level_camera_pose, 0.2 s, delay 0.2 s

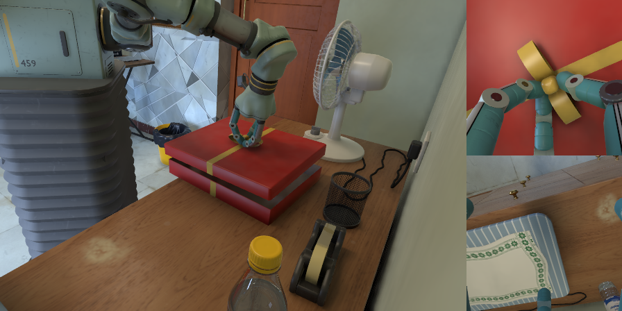R -372 186 324, 0 100 0, 98 0 18, 142, tips 0 -82 147, 71 41 147, -71 41 147. L 48 300 686, -16 95 26, 58 -12 80, 9, tips 0 22 146, 4 -5 145, -8 -5 145. Camera 414, 3 45 89, 100 -6 0
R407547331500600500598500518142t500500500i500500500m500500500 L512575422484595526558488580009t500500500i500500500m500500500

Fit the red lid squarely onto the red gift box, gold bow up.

L512578422484595526558488581000t500489495i491508493m511507493
